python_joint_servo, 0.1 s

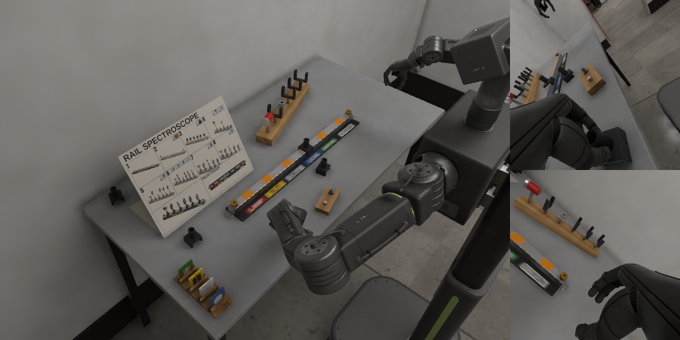R joints 99 95 -99 124 69 -58 35, 438 -390 212, 0 0 -100, 100 0 0, 37, tips 13 15 105, 20 64 105, 6 64 105, -8 34 56, -18 33 50. L joints 72 84 -105 118 107 -36 -60, 351 277 45, 0 0 -100, -26 96 0, 8, tips 13 -24 104, 13 -53 105, 5 -36 59, -8 -34 53, -18 -33 48. Torso joints 783. Base. Camera -100 952 1113, 48 -52 -71, -73 -68 -1
right.servo_j([1.720, 1.664, -1.725, 2.169, 1.204, -1.019, 0.606])
right.gripper.move(0.037)
right.move_thumb(0.013, 0.015, 0.105)
right.move_index(0.020, 0.064, 0.105)
right.move_middle(0.006, 0.064, 0.105)
right.move_ring(-0.008, 0.034, 0.056)
right.move_little(-0.018, 0.033, 0.050)
left.servo_j([1.254, 1.470, -1.841, 2.068, 1.871, -0.627, -1.054])
left.gripper.move(0.008)
left.move_thumb(0.013, -0.024, 0.104)
left.move_index(0.013, -0.053, 0.105)
left.move_middle(0.005, -0.036, 0.059)
left.move_ring(-0.008, -0.034, 0.053)
left.move_little(-0.018, -0.033, 0.048)
torso.move(0.783)
base.move(0.000, 0.000, 0.000)

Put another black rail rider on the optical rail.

right.move_ring(-0.009, 0.034, 0.055)
left.servo_j([1.280, 1.477, -1.819, 2.097, 1.851, -0.660, -1.001])
left.gripper.move(0.000)
left.move_thumb(0.014, -0.038, 0.100)
left.move_index(0.015, -0.039, 0.101)
left.move_middle(0.005, -0.036, 0.056)
left.move_ring(-0.008, -0.034, 0.051)
left.move_little(-0.018, -0.033, 0.047)
